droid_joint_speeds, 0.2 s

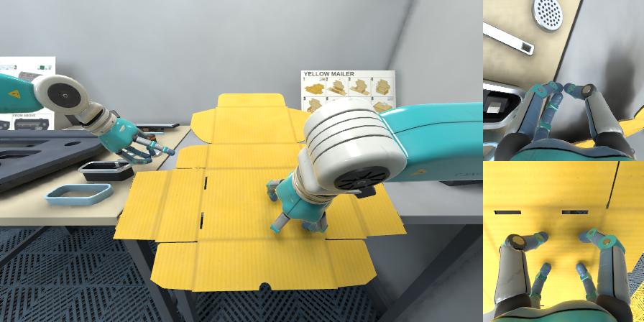R joints 55 34 -76 115 -150 88 136, 418 -98 837, 49 1 -87, -63 70 -34, 64, tips 0 -39 123, 39 0 123, 0 39 123, -38 0 123. L joints 52 54 -58 83 -105 47 18, 594 264 872, 44 -35 -82, 82 -21 53, 7, tips 0 10 123, 10 0 123, 0 -10 124, -97 0 107. Torso joints 468. Base. Head 0 29. Camera 165 0 1089, 88 0 -48, 0 -100 0

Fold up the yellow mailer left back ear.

[-0.08, -0.02, -0.20, 0.14, -0.64, 0.08, 0.20, 0.48, 0.000, 0.000, 0.000, 0.000, 0.000, 0.000, 0.000, 0.000, 0.000, 0.000, 0.000, 0.000, -0.12, -0.07, 0.10, -0.25, 0.33, -0.28, -0.65, 0.94, 0.000, 0.000, 0.000, 0.000, 0.000, 0.000, 0.000, 0.000, 0.000, 0.000, 0.000, 0.000, 0.000, 0.000, 0.000, 0.00, 0.00, 0.00]
